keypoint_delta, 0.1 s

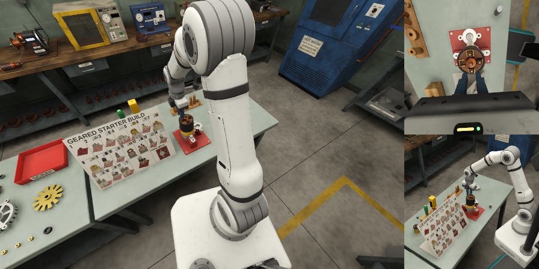R -108 547 540, 0 100 1, 50 1 -87, 19. Base. Head -15 53. Camera 782, 0 80 60, 100 0 0

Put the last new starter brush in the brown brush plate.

R500456501500501498500500498 B500500500 E500500
